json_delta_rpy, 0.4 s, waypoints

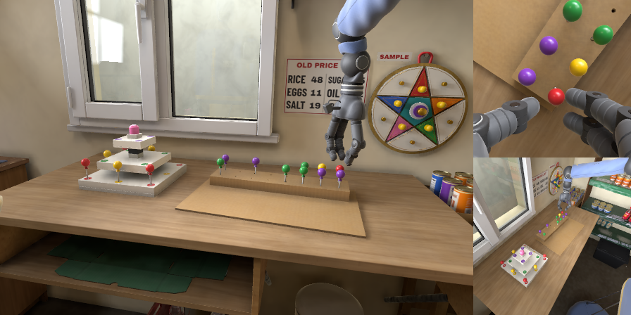R 801 -653 972, 0 1 -100, 89 45 0, 28, tips 0 -26 177, 15 24 178, -15 24 178. Base. Camera -104 -498 1196, 95 17 -26, 19 -98 2

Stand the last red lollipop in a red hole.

{"arm": {"position": {"x": 0.6, "y": 3.7, "z": -33.9}, "rotation": {"roll": -0.3, "pitch": -0.2, "yaw": 0.0}, "thumb": {"thumb_x": 0.0, "thumb_y": 0.0, "thumb_z": -0.1}, "index": {"index_x": 0.0, "index_y": -0.2, "index_z": -0.1}, "middle": {"middle_x": 0.0, "middle_y": 0.5, "middle_z": -0.1}}}
